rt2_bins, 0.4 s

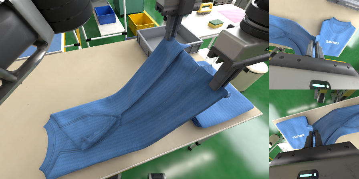R 293 -189 284, 0 0 -100, -32 95 0, 8. L 496 -116 284, 0 0 -100, 32 -95 0, 8. Base. Head 0 53. Camera 114 0 496, 60 0 -80, 0 -100 0

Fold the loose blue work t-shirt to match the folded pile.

0 128 128 131 128 128 128 239 128 128 132 128 128 128 237 128 128 128 128 128
